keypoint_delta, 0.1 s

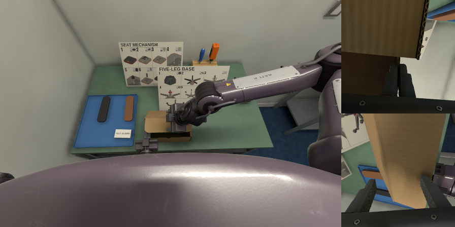R -7 572 257, -38 88 28, 3 31 -95, 70. L -126 701 266, -5 9 99, -100 2 -5, 2. Base. Camera 1632, 0 89 46, 100 0 0

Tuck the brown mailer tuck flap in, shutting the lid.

R501529502500500503500502494 L501498501503502500494502499 B500500500
